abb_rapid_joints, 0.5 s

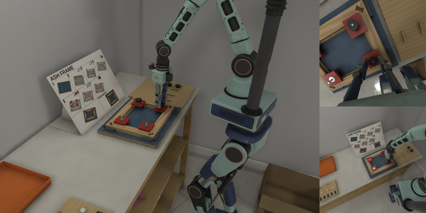R joints -9 24 22 127 -17 31 -141, 363 176 72, 0 0 -100, 7 -100 0, 38. Torso joints 402. Base. Camera -371 1191 772, 51 -70 -50, -80 -61 4
MoveAbsJ [-9.0,24.3,21.5,127.0,-17.0,31.4,-140.7], vmax, fine, tool0;
g_MoveTo 38.3;
Set_torso [401.6];
Set_base [0.0,0.0,0.0];

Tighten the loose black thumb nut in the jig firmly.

MoveAbsJ [-20.2,23.1,8.9,126.9,-7.0,30.6,-102.9], vmax, fine, tool0;
g_MoveTo 25.3;
Set_torso [400.6];
Set_base [-0.1,0.1,0.0];
